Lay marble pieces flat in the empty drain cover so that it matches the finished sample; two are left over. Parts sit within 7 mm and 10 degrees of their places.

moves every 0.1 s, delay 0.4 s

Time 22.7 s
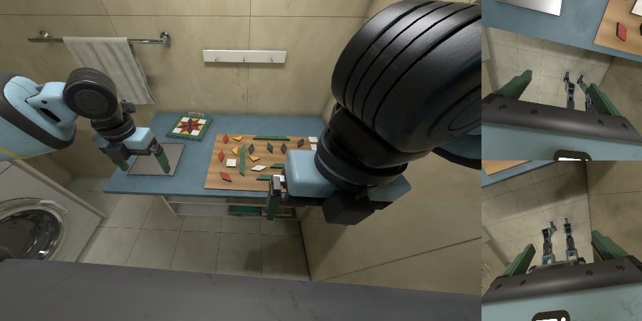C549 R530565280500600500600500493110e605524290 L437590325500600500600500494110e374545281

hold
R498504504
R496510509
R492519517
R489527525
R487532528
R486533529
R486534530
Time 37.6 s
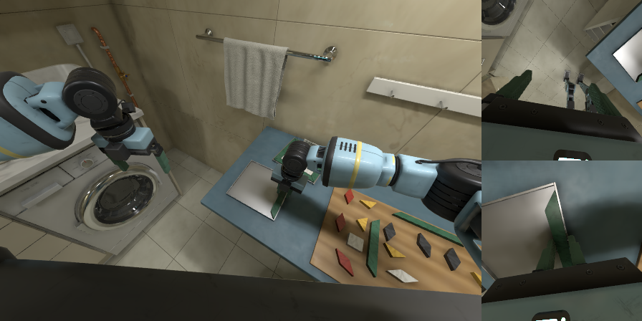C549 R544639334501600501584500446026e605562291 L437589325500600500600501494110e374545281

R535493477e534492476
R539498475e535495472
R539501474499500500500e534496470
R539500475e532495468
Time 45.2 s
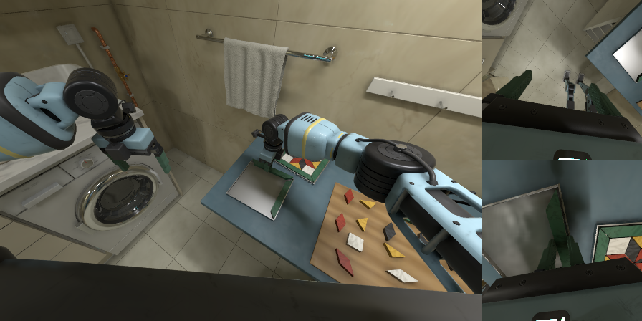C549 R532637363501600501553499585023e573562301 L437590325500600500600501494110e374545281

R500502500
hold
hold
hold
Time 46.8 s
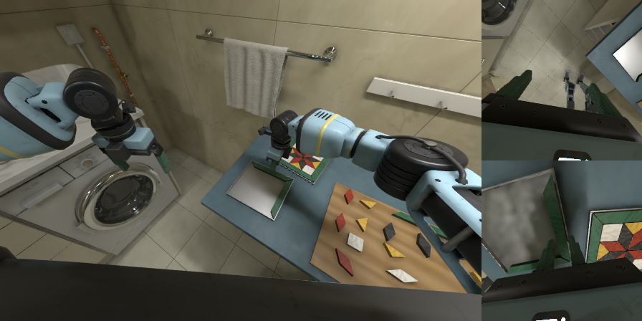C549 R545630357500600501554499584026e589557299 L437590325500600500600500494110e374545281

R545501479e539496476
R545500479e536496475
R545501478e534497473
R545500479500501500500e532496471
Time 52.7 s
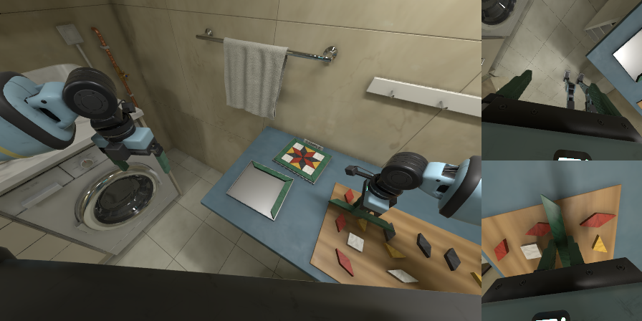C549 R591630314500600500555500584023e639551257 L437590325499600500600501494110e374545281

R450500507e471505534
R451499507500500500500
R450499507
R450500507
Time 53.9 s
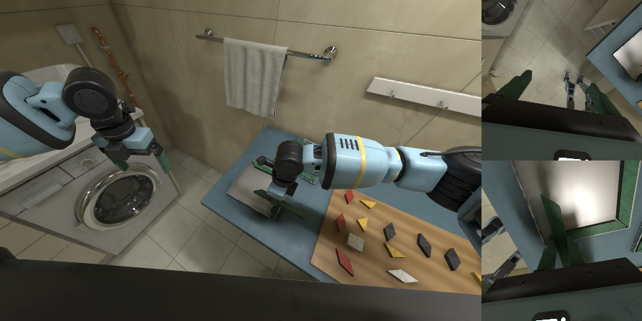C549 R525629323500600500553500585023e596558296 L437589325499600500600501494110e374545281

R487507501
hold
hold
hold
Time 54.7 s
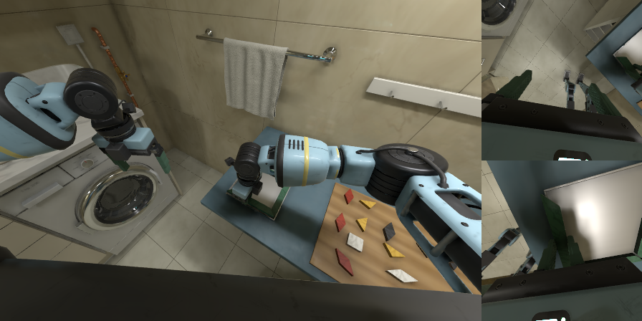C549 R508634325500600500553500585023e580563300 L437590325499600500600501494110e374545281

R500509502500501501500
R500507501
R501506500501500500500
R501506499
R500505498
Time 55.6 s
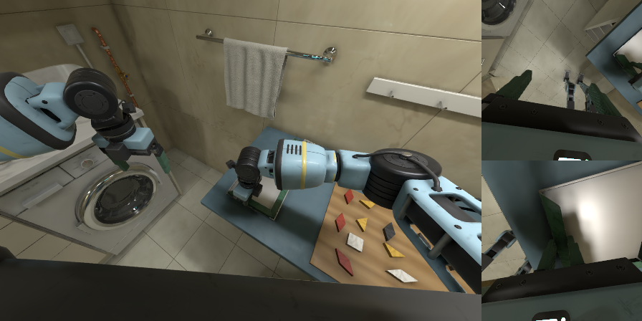C549 R509639326499600501554499584023e579566299 L437590325500600500600501494110e374545281

R499500499499500500510
R499500499499500500503
R500496500
R500490500
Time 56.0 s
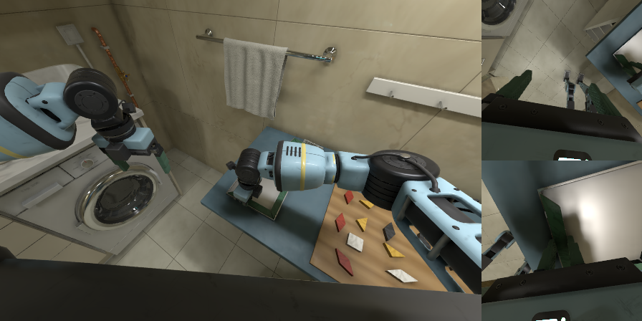C549 R509640326499600501554499584023e579566299 L437590325499600500600501494110e374545281

R506483499
R516478498
R530480496e532484496
R544489492e543487490
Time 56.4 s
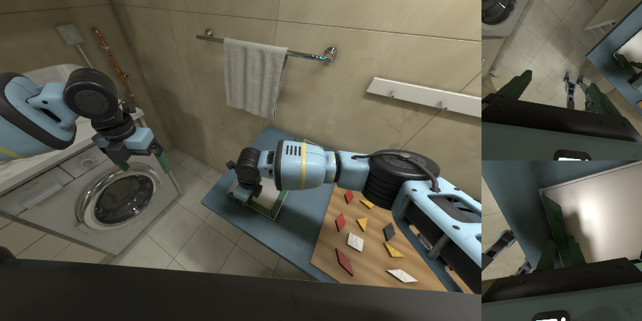C549 R509637326499600500553500585026e579565299 L437590325500600500600500494110e374545281

R552496489e549492484
R553499487e548495480
R551500486e546495477
R549500485e543494474
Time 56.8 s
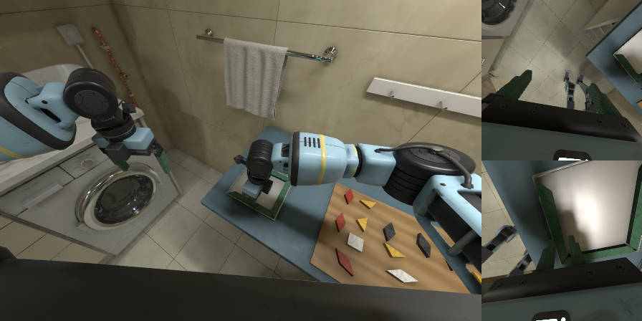C549 R524630323499600501554500584026e592559297 L437590325500600500600500494110e374545281

R549500483e541494471
R548500480
R547500478
R545500477
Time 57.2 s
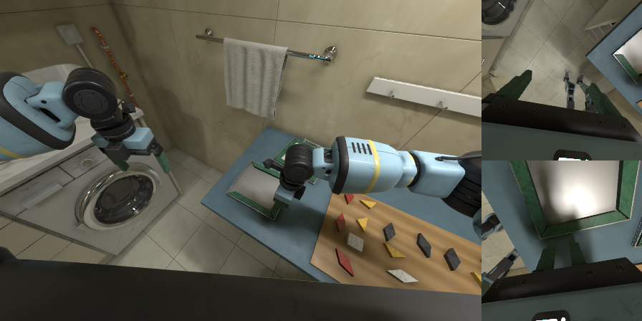C549 R544630318499600501554500584026e613557287 L437590325500600500600500494110e374545281

R544500476
R543500475499501500500
R542500473
R541500471
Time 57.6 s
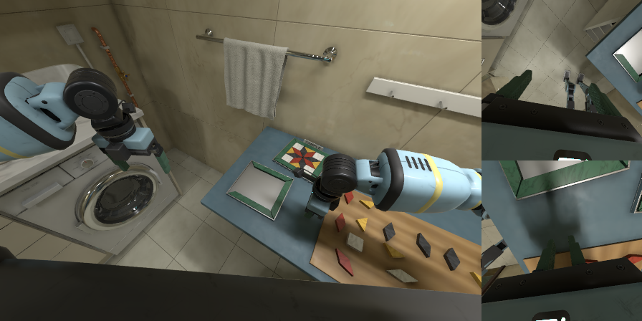C549 R567630307499600501553500585026e630555271 L437590325500600500600500494110e374545281

R540500469500500499500
R539501467
R537500466
R536500464
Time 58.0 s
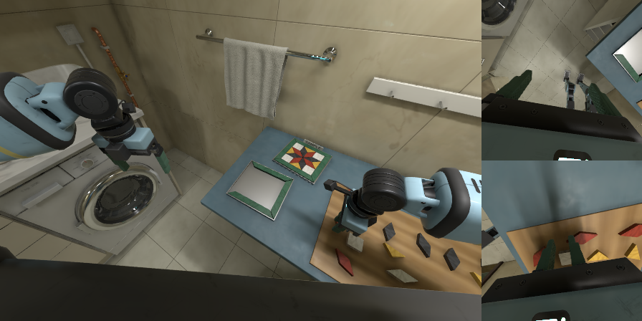C549 R583630296499600501554500584026e642552250 L437590325500600500600500494110e374545281

R535500462499500500500
R535500461
R534500460e496489440
R532500458e490491439
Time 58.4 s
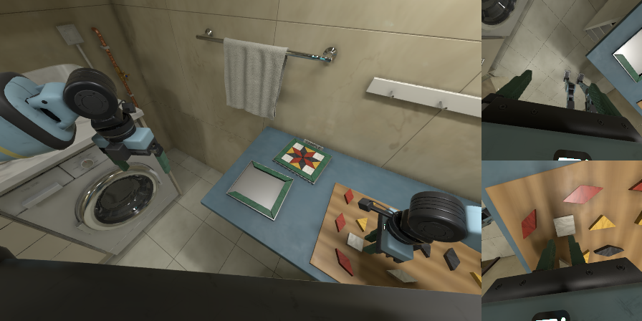C549 R600630281500600501554499584026e648548226 L437590325500600500600500494110e374545281

R529500458
R526502459
R520504467
R514506478
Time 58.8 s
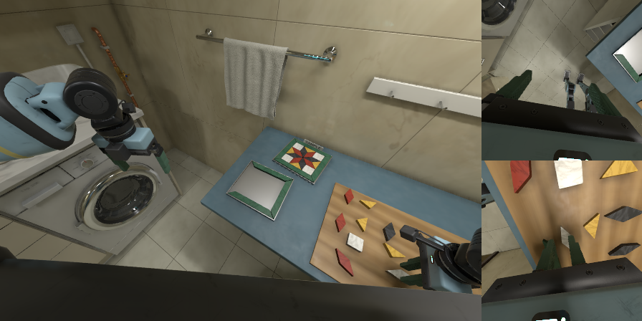C549 R615630263500600500554500584026e646543200 L437590325500600500600500494110e374545281

R508506488
R503503495
R501501499
Re500503499
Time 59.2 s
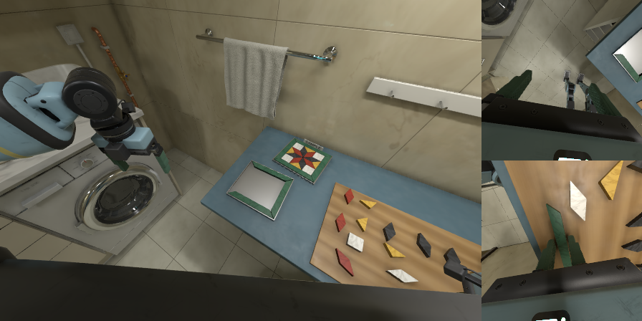C549 R624631249500600501554500584026e640538184 L437589325500600500600500494110e374545281

hold
hold
hold
hold
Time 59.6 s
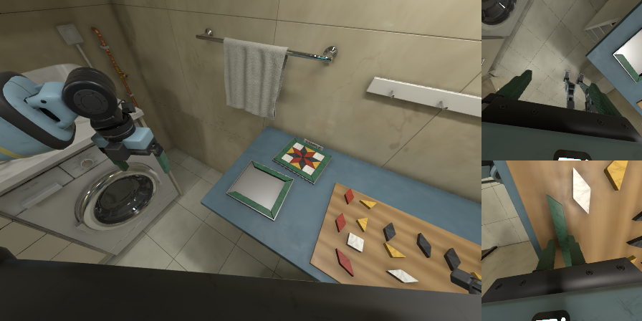C549 R625633248500600500554500584026e639538183 L437590325500600500600501494110e374545281

R500507501500501500508
R501514501
R501515501
R500512500
R500508500
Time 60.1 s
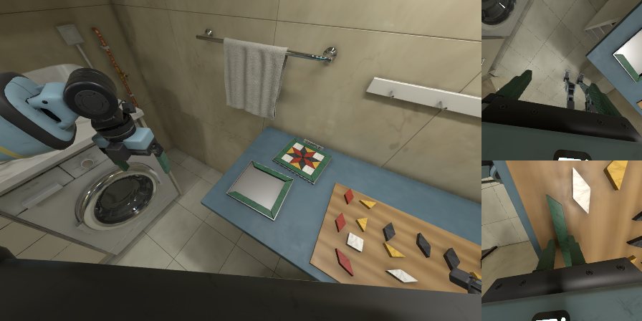C549 R625634248500600500555500584030e640539184 L437590325500600500600500494110e374545281

R500505500
hold
hold
R500500500
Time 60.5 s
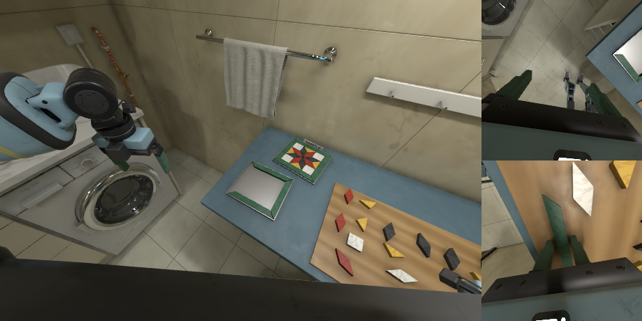C549 R625639248500600500555500584034e641539187 L437590325500600500600501494110e374545281

hold
R500500500500500500483
hold
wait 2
R500499500
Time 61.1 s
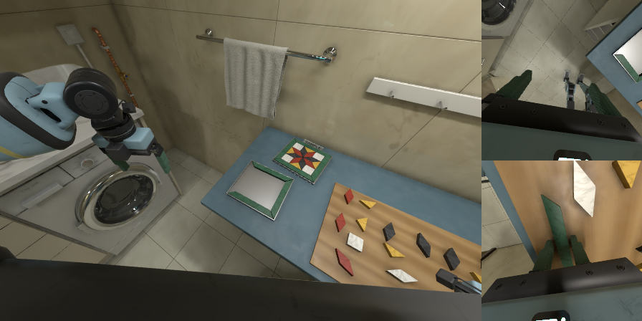C549 R625640248500600500555500584034e642540188 L437590325500600500600501494110e374545281

R500492500500500500491
R499484501500501500500e495499489
R494479508500503500500
R488477518500505500500
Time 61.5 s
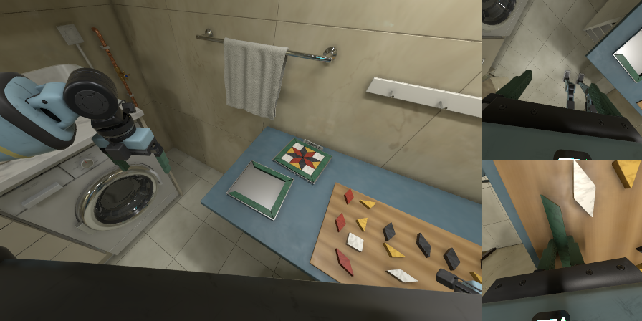C549 R625639248500600500555500584023e642540188 L437590325499600500600501494110e374545281

R480484529500509500500
R474493538500513500500
R470498542500514500500
R469500541500514500500
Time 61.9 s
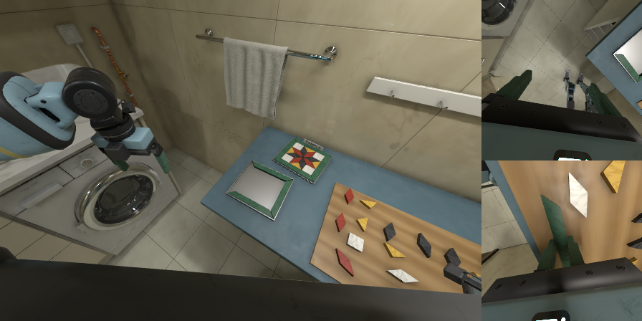C549 R621630253500600500560500580023e641539186 L437589325500600500600500494110e374545281

R469500540501513500500
R468499540501513500500
R468500539500514500500
R467500539500514500500e493506560
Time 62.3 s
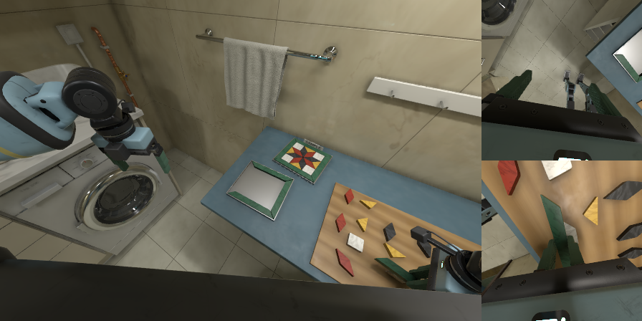C549 R610629269500600500574500568023e647545208 L437589325499600500600501494110e374545281

R466500538501514500500
R466499537501514500500
R466500535500514501500
R465499535500514500500
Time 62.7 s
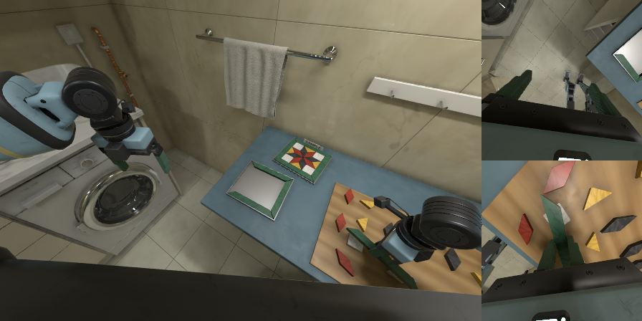C549 R596629286500600500586500551023e647549234 L437589325499600500600501494110e374545281

R464500535501514500500
R464500535501513500500e472503544
R464499534501513500500
R463499533500514500500
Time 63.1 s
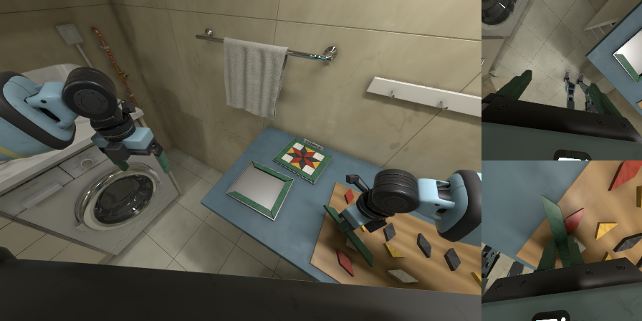C549 R580629302500600500595500531023e639552257 L437589325499600500600501494110e374545281

R462500532500514501500
R461499532501513501500
R460499531501513500500e462503531
R460500531501514500500e459502529
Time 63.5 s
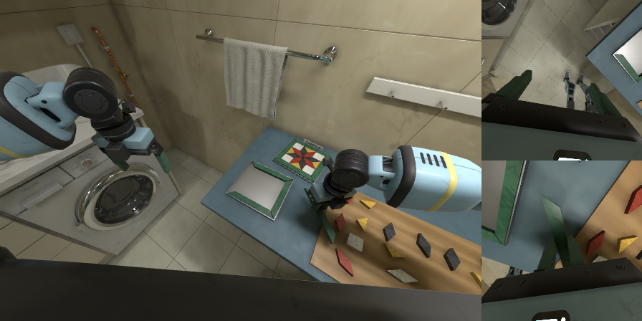C549 R564630318501600500599499510023e626554276 L437590325499600500600501494110e374545281

R460500530501514500500
R460499529501514500500
R458500529500514500500
R457499528500513501500
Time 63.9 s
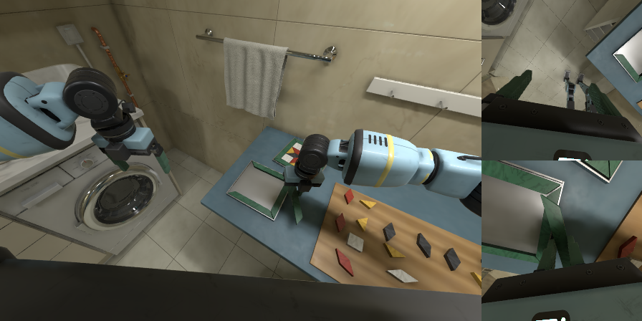C549 R547630332500600500599500489023e609556290 L437590325499600500600501494110e374545281

R458499527501513500500e450502514
R458500527501513500500e447501511
R460504525501512500500e446504507
R465508521501511500500e448507502
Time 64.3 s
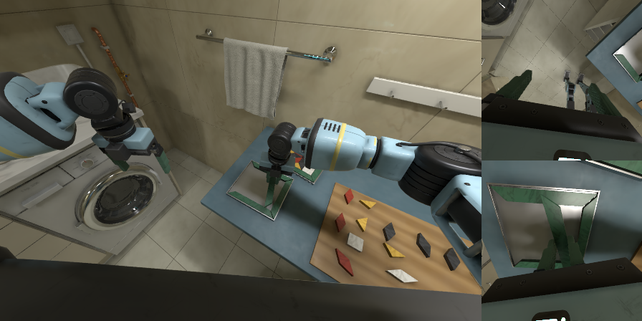C549 R526630346500600500594500466023e589559298 L437590325499600500600501494110e374545281

R474508516501508500500e459506498
R484507510501505500500e472504497
R494505505
hold
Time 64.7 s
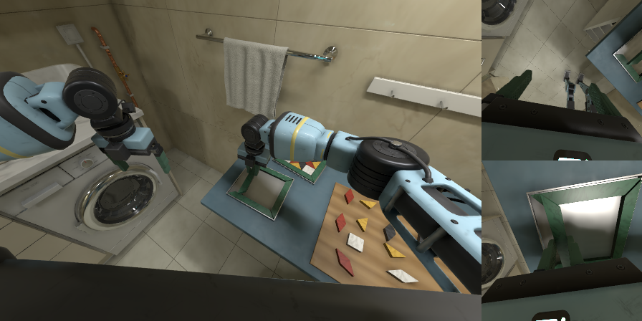C549 R511631355500600500587500451023e565561301 L437589325499600500600501494110e374545281

hold
hold
R500499500
hold
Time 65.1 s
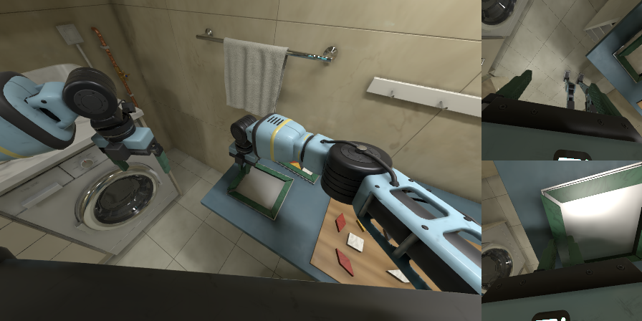C549 R506633357500600501585500447023e557562301 L437589325499600500600501494110e374545281

hold
R500500500
R500501500500501500500
R501505500
R501509500
R501510500500500501500
R500508500
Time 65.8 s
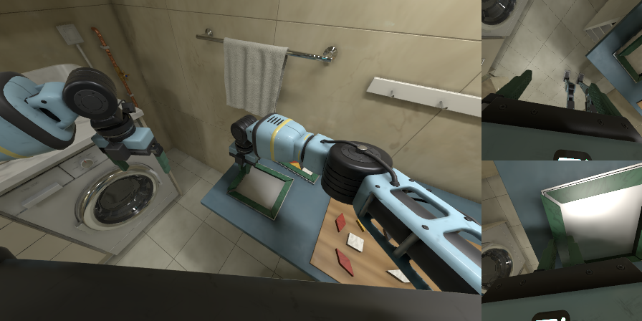C549 R506634357500600501585500447023e557562301 L437590325500600500600501494110e374545281

R500506501
R499506501
R499505500
R499503500
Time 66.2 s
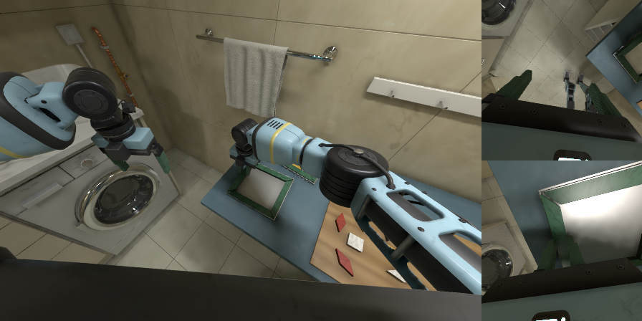C549 R507637358499600501584501446023e556564300 L437590325500600500600501494110e374545281

hold
R500501499
hold
R500500500
